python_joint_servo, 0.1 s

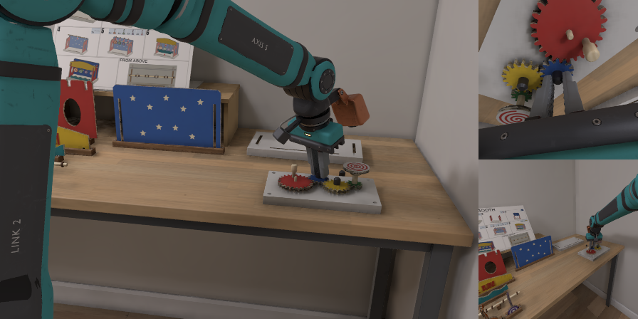R joints 25 6 109 0 48 -1, 686 -296 830, 28 -13 -95, 42 91 0, 14. Camera -252 -441 1210, 88 31 -36, 34 -94 2
arm.servo_j([0.444, 0.097, 1.894, 0.008, 0.836, -0.009])
arm.gripper.move(0.014)

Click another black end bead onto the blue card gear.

arm.servo_j([0.444, 0.104, 1.900, 0.007, 0.827, -0.009])
arm.gripper.move(0.000)
